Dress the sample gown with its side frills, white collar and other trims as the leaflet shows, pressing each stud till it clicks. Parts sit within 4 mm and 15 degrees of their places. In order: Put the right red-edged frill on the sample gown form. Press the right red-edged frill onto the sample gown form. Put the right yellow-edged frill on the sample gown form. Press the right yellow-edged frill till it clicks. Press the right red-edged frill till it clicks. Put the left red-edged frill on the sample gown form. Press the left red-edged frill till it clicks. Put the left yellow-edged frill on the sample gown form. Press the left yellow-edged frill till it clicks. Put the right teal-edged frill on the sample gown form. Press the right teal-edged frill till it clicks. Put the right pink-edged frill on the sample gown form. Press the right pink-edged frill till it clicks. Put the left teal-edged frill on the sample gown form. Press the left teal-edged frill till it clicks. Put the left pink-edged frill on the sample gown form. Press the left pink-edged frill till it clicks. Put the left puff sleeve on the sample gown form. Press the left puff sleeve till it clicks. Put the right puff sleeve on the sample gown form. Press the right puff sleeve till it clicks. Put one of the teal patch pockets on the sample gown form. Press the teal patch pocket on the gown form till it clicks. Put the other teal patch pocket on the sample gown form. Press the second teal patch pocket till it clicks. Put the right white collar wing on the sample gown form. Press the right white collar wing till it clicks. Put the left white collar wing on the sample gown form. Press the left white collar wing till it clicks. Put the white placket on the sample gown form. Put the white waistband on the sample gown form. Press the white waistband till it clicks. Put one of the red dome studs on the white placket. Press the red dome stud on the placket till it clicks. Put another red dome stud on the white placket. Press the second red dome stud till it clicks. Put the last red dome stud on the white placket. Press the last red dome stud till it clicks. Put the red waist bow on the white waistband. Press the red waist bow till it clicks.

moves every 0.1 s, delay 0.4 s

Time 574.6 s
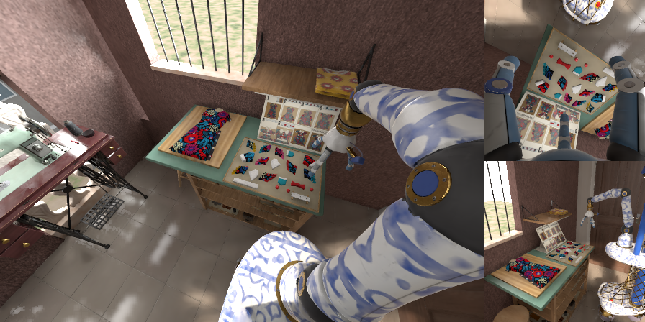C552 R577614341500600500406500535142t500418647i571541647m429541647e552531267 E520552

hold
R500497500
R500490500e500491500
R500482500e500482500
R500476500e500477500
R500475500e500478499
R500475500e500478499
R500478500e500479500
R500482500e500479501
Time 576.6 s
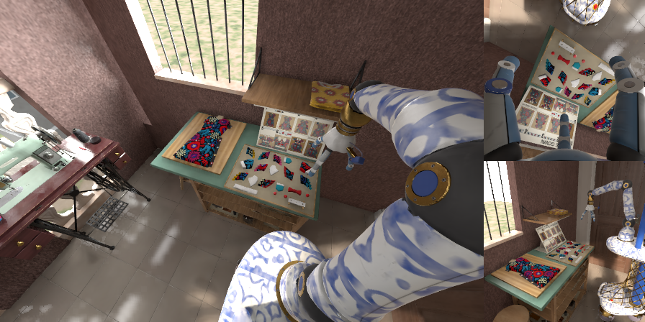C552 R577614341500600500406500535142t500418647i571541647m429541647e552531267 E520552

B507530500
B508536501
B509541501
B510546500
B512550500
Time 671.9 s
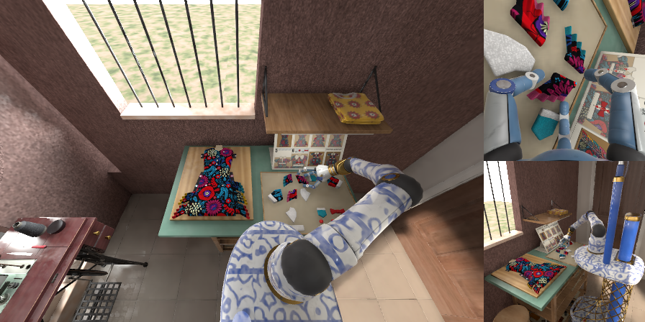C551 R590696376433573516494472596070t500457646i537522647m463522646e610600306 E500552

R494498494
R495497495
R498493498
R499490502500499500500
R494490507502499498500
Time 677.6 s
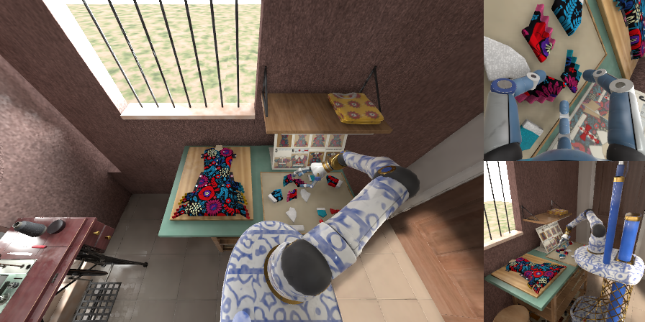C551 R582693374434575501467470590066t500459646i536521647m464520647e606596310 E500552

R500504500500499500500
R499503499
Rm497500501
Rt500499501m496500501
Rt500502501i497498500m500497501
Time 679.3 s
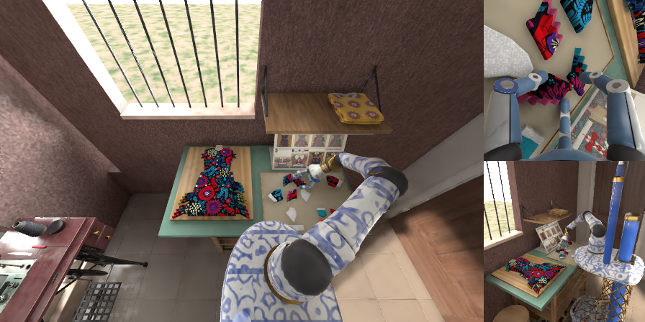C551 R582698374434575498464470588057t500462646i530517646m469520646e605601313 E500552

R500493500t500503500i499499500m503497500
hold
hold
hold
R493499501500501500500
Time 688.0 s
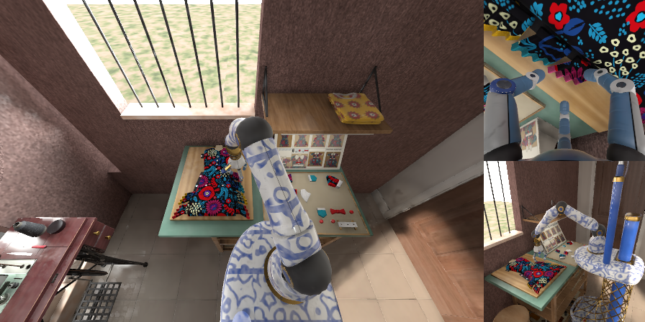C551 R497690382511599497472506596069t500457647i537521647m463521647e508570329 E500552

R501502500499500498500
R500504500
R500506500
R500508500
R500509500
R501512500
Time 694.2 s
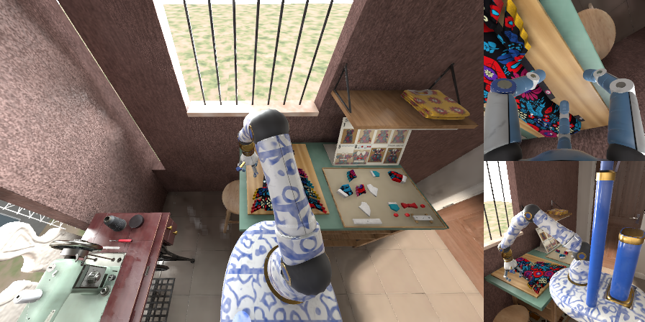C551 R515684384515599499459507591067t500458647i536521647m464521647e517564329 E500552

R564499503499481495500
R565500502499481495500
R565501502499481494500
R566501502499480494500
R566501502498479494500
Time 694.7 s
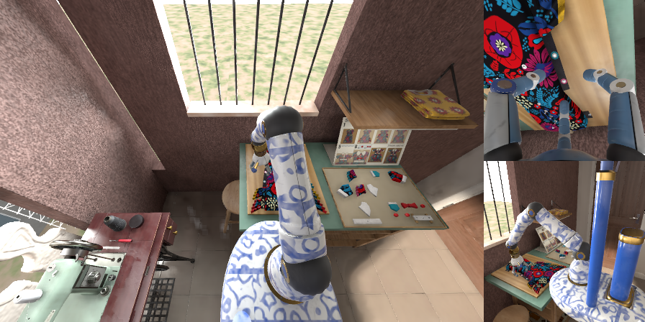C551 R534684384519598502443509581067t500458647i536521647m464521647e526562329 E500552

R566502502498479493500
R565503502498479493500
R564503502497479492500
R565503502497479492500
R565503503497479492500
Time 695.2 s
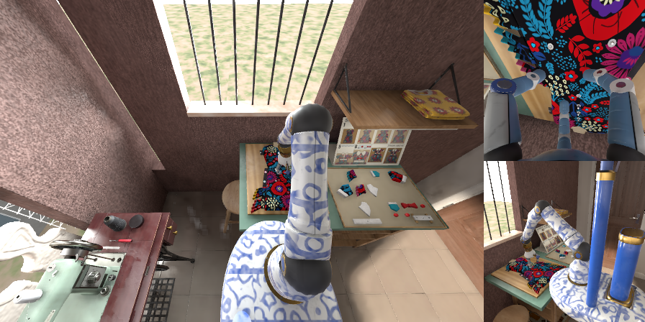C551 R569684385526596507419518555067t500458647i536521647m464521647e543562330 E500552

R565503503497480492500
R566504503496480492500
R565505503496481491500
R565505502496482491500
R565506503496482491500
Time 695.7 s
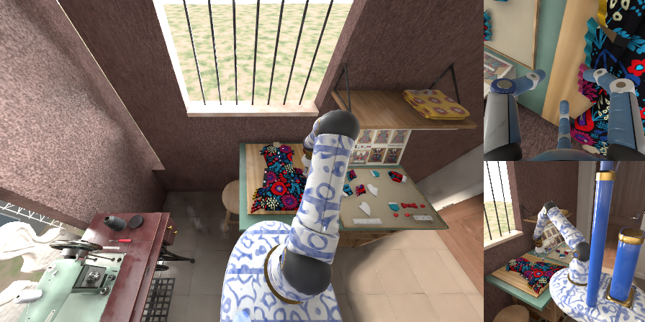C551 R603686386534593513407532519067t500458647i536521647m464521647e561566330 E500552

R566506503496483492500
R565507503496484492500
R561506502497486493500
R555506503497487493500
R541504502498491494500
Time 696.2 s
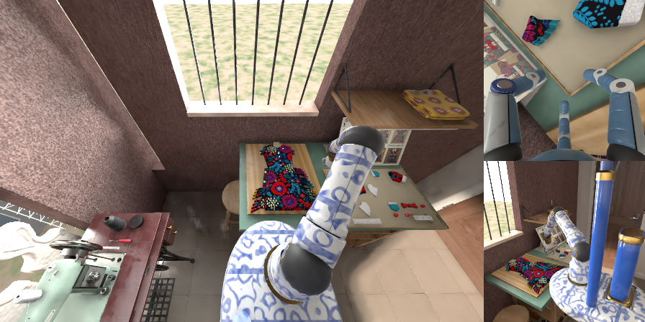C551 R638689387542589518412545484067t500458647i536521647m464521647e581577326 E500552

R525503501499494496500
R511500502
hold
hold
R499500501
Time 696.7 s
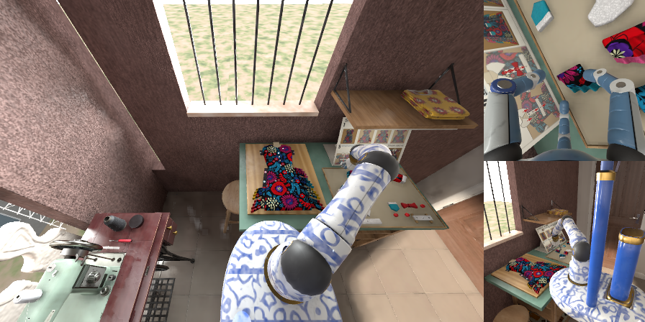C551 R665692388546586521423551461067t500458647i536521647m464521647e597594320 E500552

hold
hold
hold
hold
R494503496498499497500t500498500i501501500m498501500
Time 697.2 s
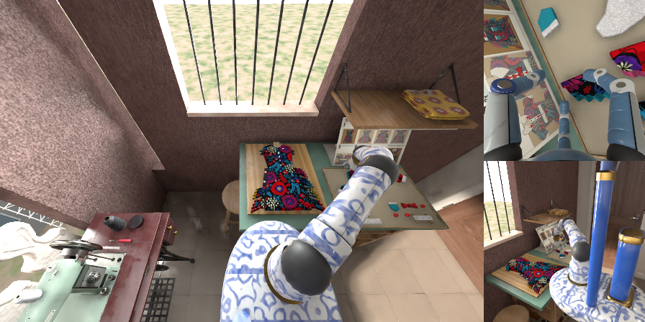C551 R670692389548585523426553458067t500458647i536521647m464521647e599596319 E500552

R489506493497499495500
R491508495
R497509498
R502509498i501500500
R503506497
R504503495
R506502494
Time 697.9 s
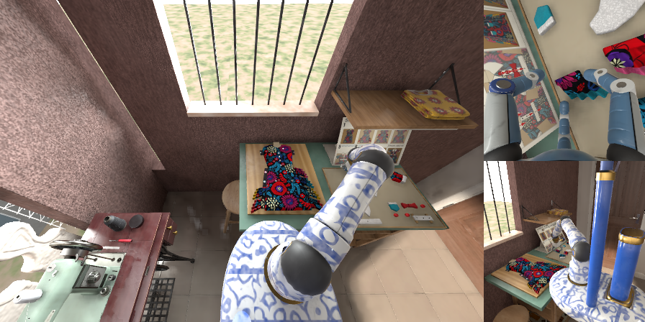C551 R667694387551583522429555456070t500457647i537521647m463521647e595593322 E500552

R506501494
R505500495499500500500m501502500
R503495497m501503500
R502489499500500500500m501503500
R504486504502500502500m500501500
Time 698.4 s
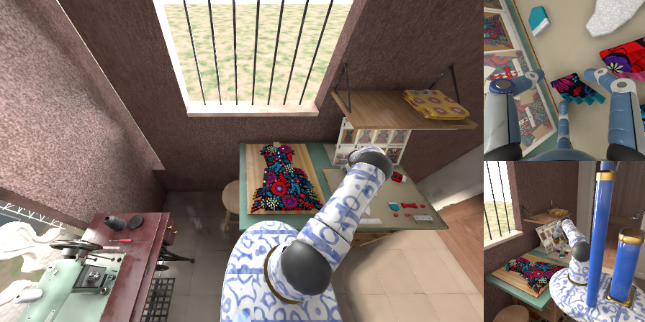C551 R669697385551583521429555456071t500457647i538521647m462520647e596595322 E500552

R507488507503500504500
R506493506
hold
hold
hold
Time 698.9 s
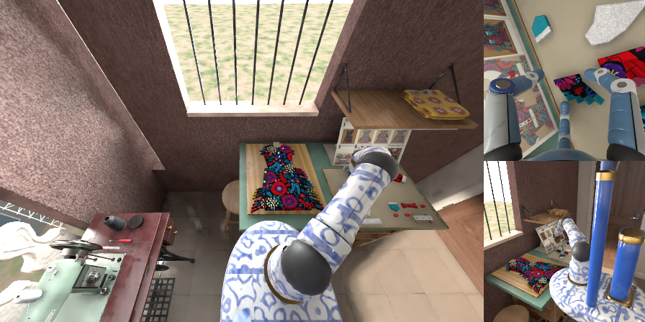C551 R671693384550584522428554457071t500456647i538521647m463523647e598593320 E500552

hold
Rt500502500i497499500m502498500
R500500500t500506499i491495498m508495498
Rt500502500i497498500m503498500
Ri501501500m499500500
R500500500
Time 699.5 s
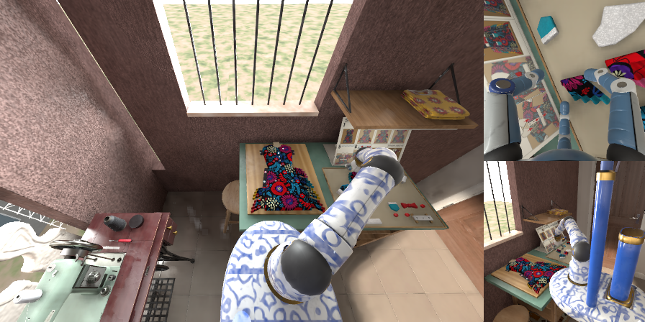C551 R672692386548585523427553458071t500456647i538521647m463522647e600594318 E500552

hold
hold
hold
hold
hold
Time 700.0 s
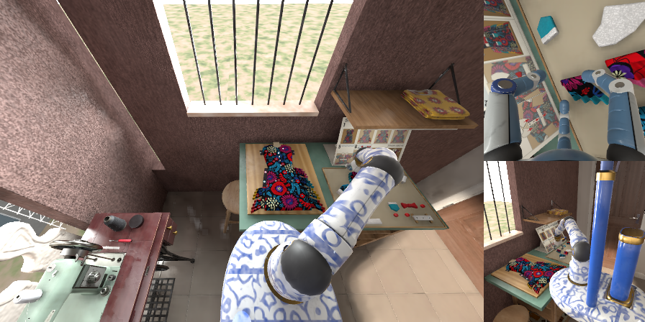C551 R672692386548585523427553458065t500459646i535520647m465520646e600595318 E500552

R500500500500502500500t500497500i502501500m498501500
R500500500500504501500
R499499500500508501500t500498500i502501500
R499499501500510500500
R499499501500508499500
R500500501500506499500
R500499500
hold
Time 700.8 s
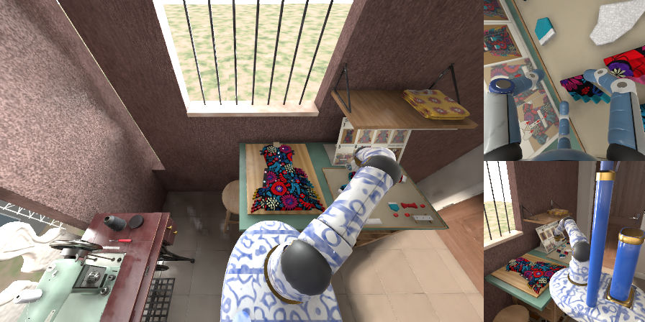C551 R672692386548585520424553462070t500457646i537522646m463521646e599595319 E500552

hold
hold
hold
R500507500499500501500
R500513500
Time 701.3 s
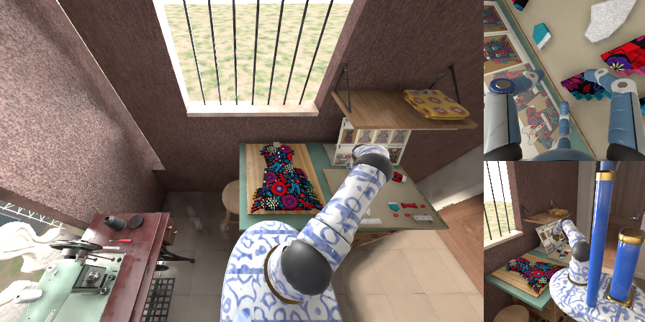C551 R672691386551585516421553469070t500457646i537522646m463521646e597596322 E500552

R501517500499500501500
R501514500
R500509500
R500504500
R500503500499500500500m499503501
Rm498504501
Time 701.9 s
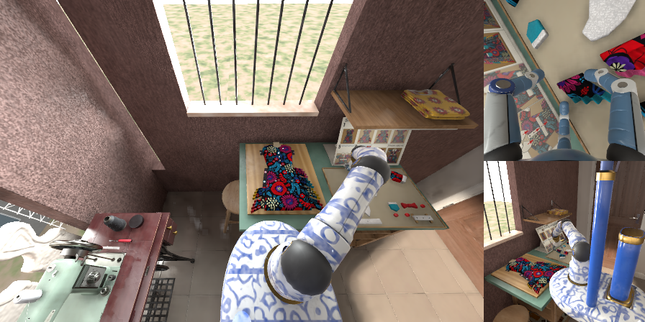C551 R672695386550585515421552469070t500457646i537522646m463521646e597601322 E500552

Rm498504502
Rt500503500i498499500m502502501
R501501499t500505500i496498500m504500501
R501500499t500505500i496498500m504499501
Rt500505500i496498500m504499501
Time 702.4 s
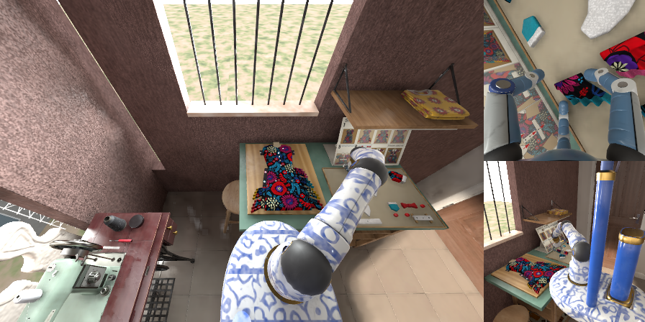C551 R672697386549586515420551469069t500457646i538521646m464519646e598603322 E500552

Rt500505500i496498500m504499500
Rt500501500i499500500m502501500
Rt500500499i497499499m503500499
hold
R500499500
R500494500
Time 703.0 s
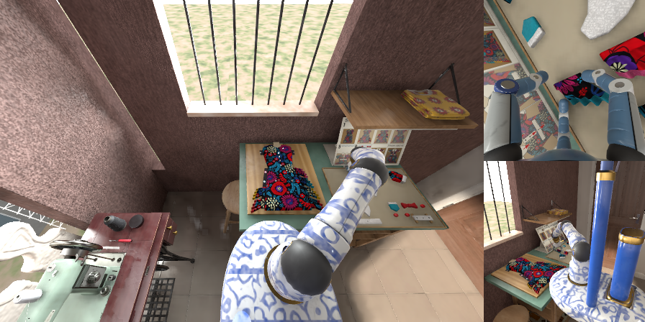C551 R672697386550586514420551468059t500464647i534519647m467517647e598602322 E500552

R500490500
R500487500
R500488500i498500500
R500493500
hold
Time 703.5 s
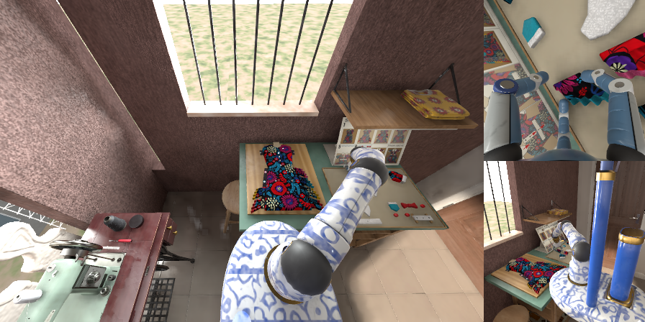C551 R672697386550586514420552468059t500464646i534518646m467517646e597602322 E500552

hold
hold
hold
hold
hold
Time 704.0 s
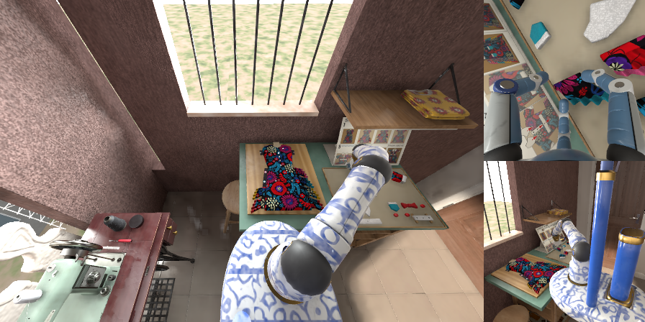C551 R672692386550586514420552468059t500464646i534519646m467518646e597598322 E500552

R500499500
R497498500
R491496499
R479491499
R465485498499500500500
R452480497
R444477496
R440476496498501501500
R440479496
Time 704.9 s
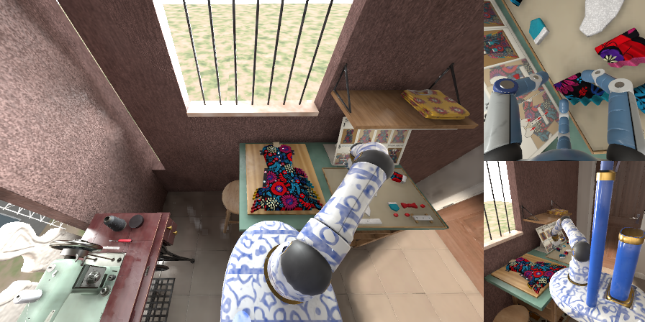C551 R666690386550585515421552468059t500464646i534519646m467518646e595594322 E500552

R438483495498501501500
R437488495
R437491495498501500500
R436493495497501500500
R435495495
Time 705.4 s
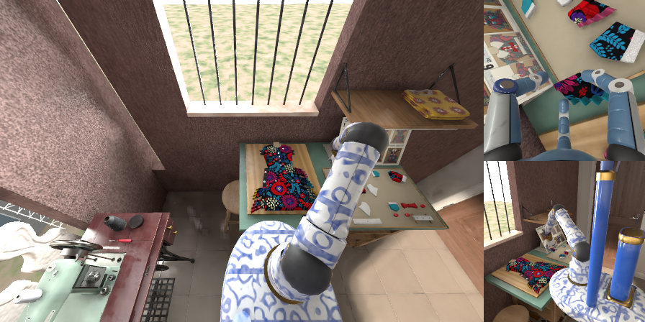C551 R637679384550586513420552468059t500464646i534519646m467518646e577571325 E500552

R435497495498501501500
R435499495498501501500
R435501495
R436503495498501500500
R435504495
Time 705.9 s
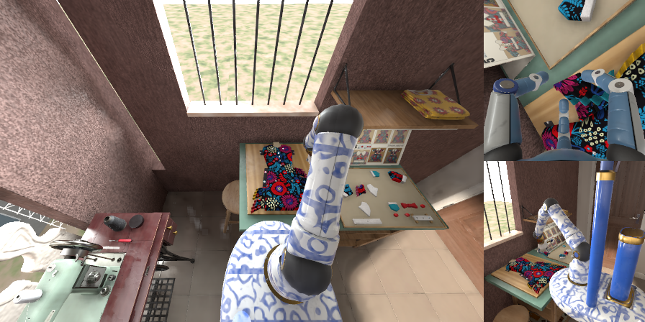C551 R604675381550586511420551468059t500464646i534519646m467518646e556559326 E500552

R436504495498501501500
R437503495498500501500
R437505496498500500500
R439510496
R445517495498501501500
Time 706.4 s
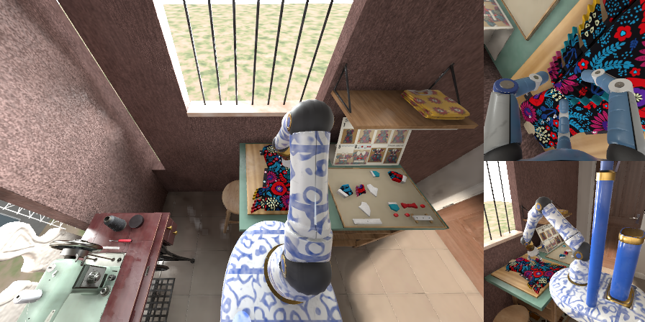C551 R571676379550586509420550468059t500464646i534519646m467518646e538556325 E500552

R453524496
R464527497
R476522498
R487513499500500500500
R496505499
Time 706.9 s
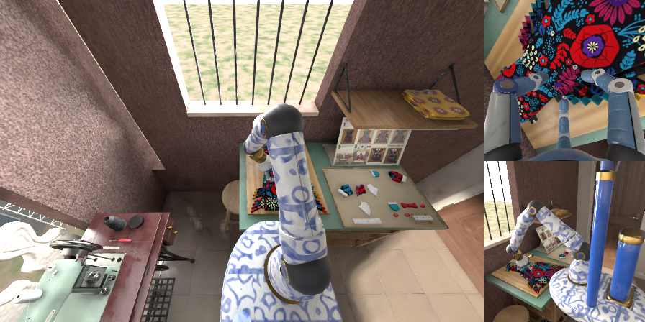C551 R540681377550587506419549468059t500464646i534519646m467518646e524560327 E500552

hold
hold
R500500500
hold
hold
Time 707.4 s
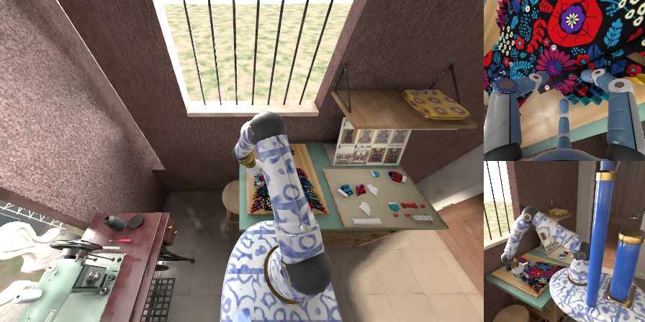C551 R531689376550586506419549468059t500464646i534519646m467518646e516567331 E500552

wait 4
R502504499500502499500
R504508498501504498500
R503510498501504499500
R502508499
R502505499500501500500
hold
hold
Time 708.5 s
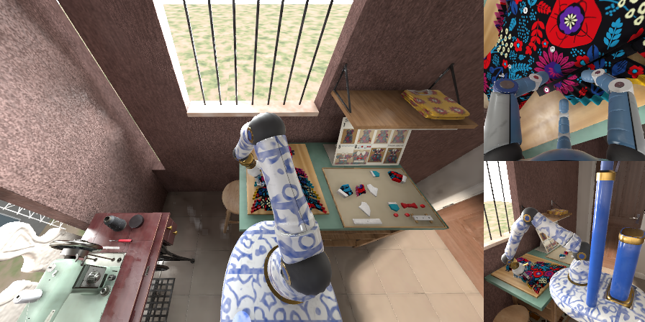C551 R532690376551586505419550469059t500464646i534519646m467518646e516569332 E500552

R500499500
hold
hold
hold
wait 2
Rt500500501
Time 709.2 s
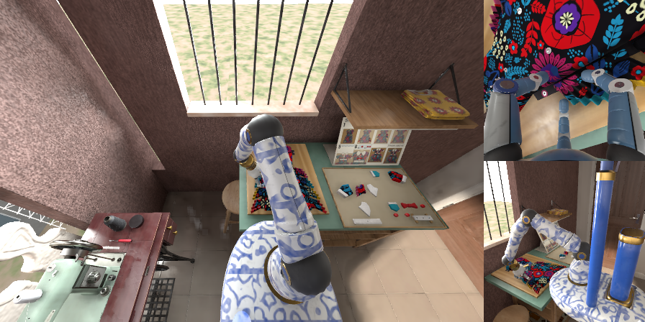C551 R533693375551586504418550472059t500464646i534519646m467518646e515571332 E500552

Rt500498501i499500500m501501500
Rt500495501i502502500m497503500
Rt500494500i503503500m496503500
Rm496503500
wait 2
R500499500
R500497500
R500496500
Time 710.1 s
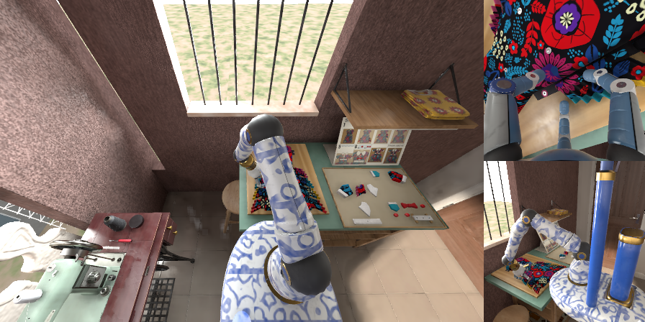C551 R533693375551586504418550472068t500458646i536521646m464521646e515570332 E500552

R500495500
R500494500
R498493499500500503500
R495495497498500513500
R492497495497500523500
R491498494496501530500
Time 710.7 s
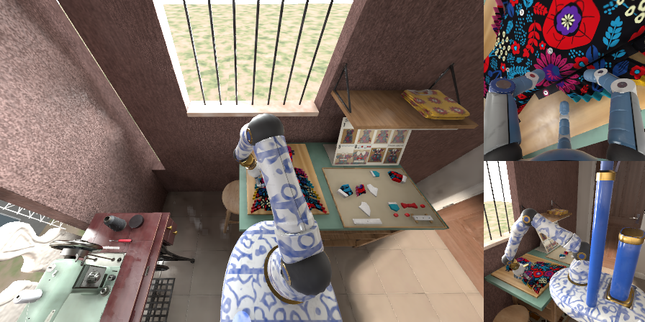C551 R533692375551586504418550472069t500457646i537521646m463521646e516569332 E500552

R489498494496501533500
R489498496497500531500
R492498497498500526500
R495501498498500517500
R498504499499500509500
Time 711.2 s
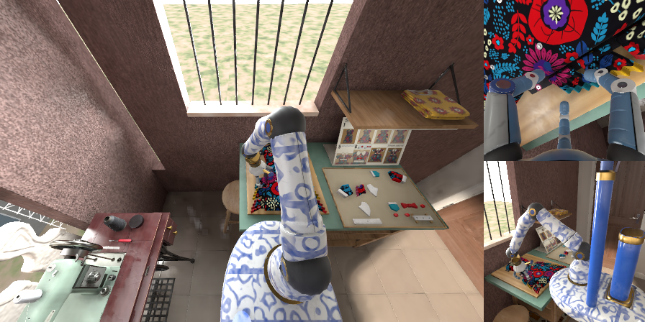C551 R529690373526596501408525471070t500457646i537522646m463521646e530563331 E500552

R498506500
R500506500
R500507500
R500509500
R500511500
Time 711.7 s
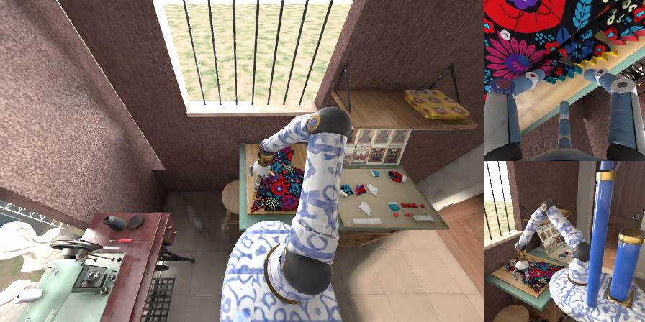C551 R524691371490599497405490471070t500457646i537522646m463521646e554564330 E500552

R500514499
R499513499
Rt500496503
hold
Rt500495504
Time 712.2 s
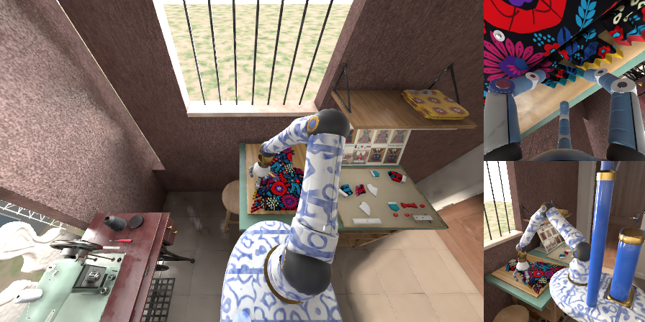C551 R524694372490599498405490471068t500459645i537522646m463521646e554566332 E500552

R498509499498500503500t500493504i501500500
R499502499499500502500t500492504
R500496499t500492503
R499491499t500492502
R495484499499500503500t500496500
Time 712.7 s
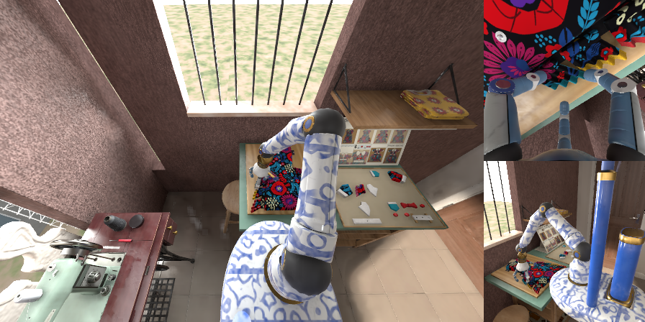C551 R524694373492600499405492471067t500461645i537522646m463521646e552566332 E500552

R486475497t500502498
R477466495500500501500t500504498
R467457494501501500500
R466454493502501499500
R476457494502501498500t500501500
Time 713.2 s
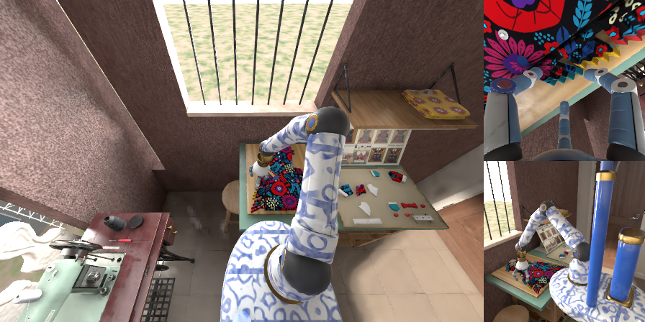C551 R524691371492600498405491471073t500452649i538521646m463521646e552563330 E500552

R495462497502500498500
R521472501502500497500
R544480504502500496500
R558485505501500496500
R562487506501500495500
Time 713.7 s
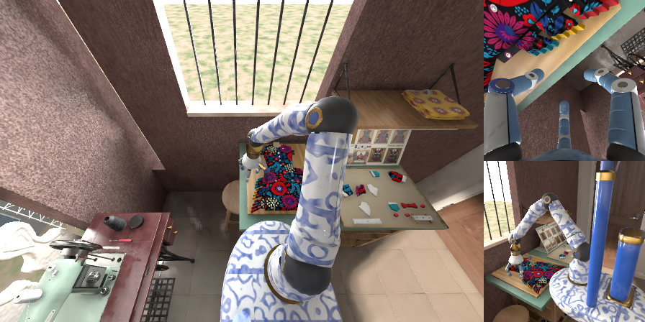C551 R510669369492600501404493472071t500456647i538521646m463521646e545550319 E500552

R564487506502501495500
R565487506502501495500
R565487506502500495500
R565488507502500494500
R565488506503500494500
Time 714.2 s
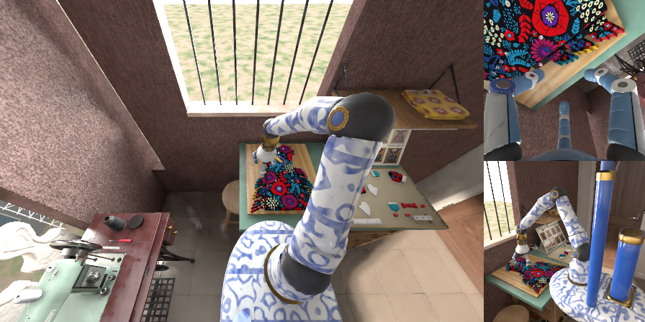C551 R531658370499600505404500472070t500457647i538521646m463521646e552543309 E500552

R564489506503501495500
R565491505502500494500
R564497503502500493500
R563504499502500492500
R564509497501500492500
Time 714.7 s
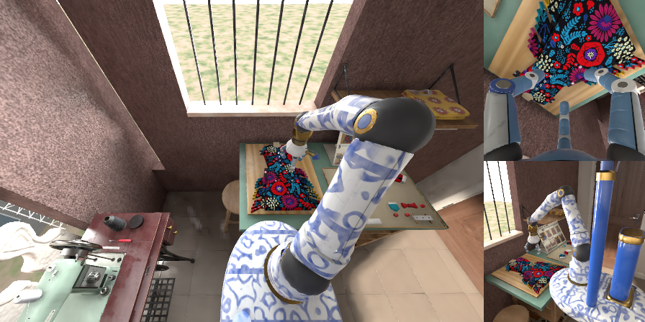C551 R565651373507599509404509473070t500457647i538521646m463521646e561542302 E500552

R564513496501500491500
R564515495501499490500
R563516495501499490500
R562517495502500491500
R559523494502500491500
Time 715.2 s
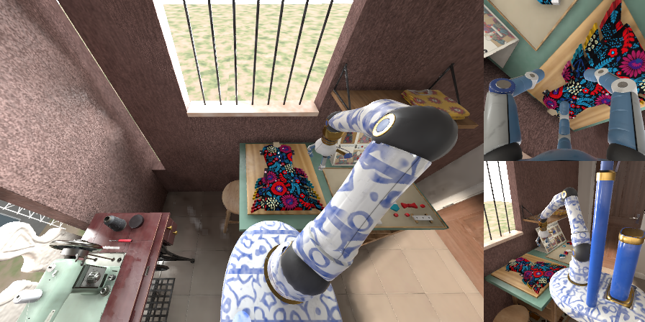C551 R599651374518598511406521473070t500457647i538521646m463521646e570545302 E500552

R556529493501499491500
R552537491501499491500
R550542490501499492500
R548544490501499492500
R547543491501500492500
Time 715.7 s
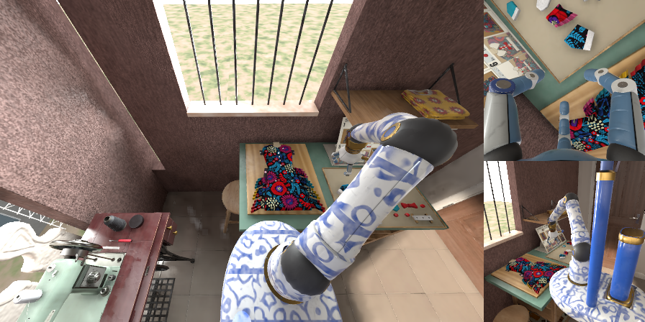C551 R632660371533594513410535472070t500457647i538521646m463521646e581553305 E500552

R544541491501500492500
R538535492501499493500
R527525494501499495500
R516516497501500496500
R506507500
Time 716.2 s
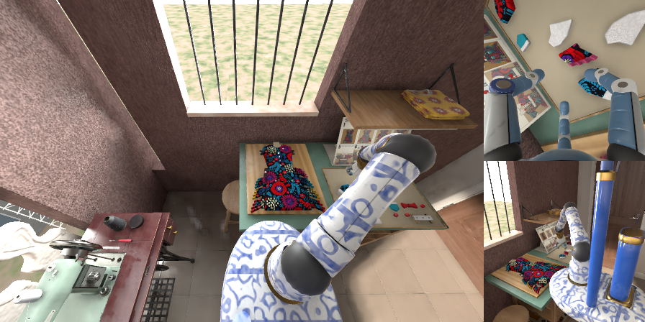C551 R659680366544589513416546471070t500457647i538521646m463521646e592570312 E500552

hold
hold
hold
hold
hold
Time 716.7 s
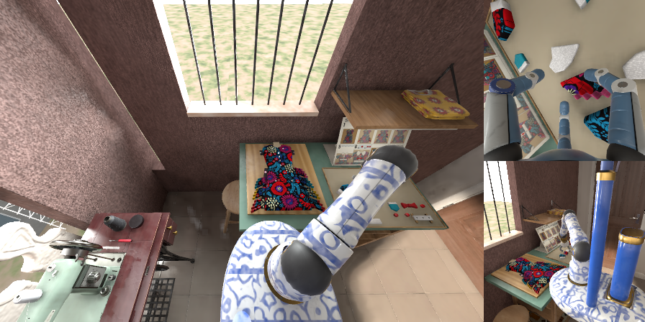C551 R672691363551585514420553471070t500457647i538521646m463521646e596582315 E500552

R500505500
R499509501499500500500
R499511501499500499500
R500511501
R500511500
R499511500499501499500
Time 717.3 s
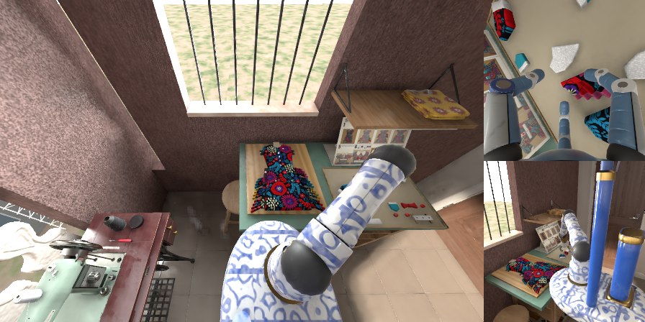C551 R672691363551585514420553471070t500457647i538521646m463521646e596582316 E500552

hold
R501505500m498503501
Rm497504502
Rm497505502
R501503499t500503500i497500500m501503502
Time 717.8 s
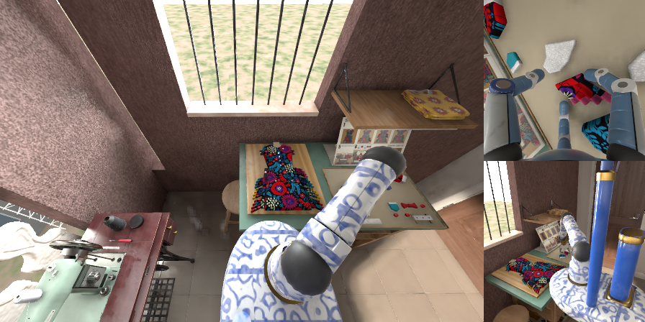C551 R672697363552584513421554471069t500457647i538521646m464519645e595586320 E500552

R501502499t500505500i493497501m503501502
R501500499t500505500i496498500m504500501
R502500499t500505500i496498500m504500501
Rt500505500i495498500m505500501
R500500500500500500500t500501500i498499500m502501500
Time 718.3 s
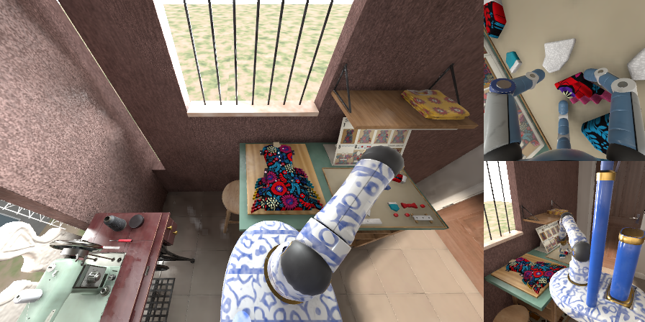C551 R672697363552584513421554471066t500458647i537521646m465518645e595587320 E500552

R500500500t500501499i497499499m503500499
Ri497499499
hold
R500495500
R500490500
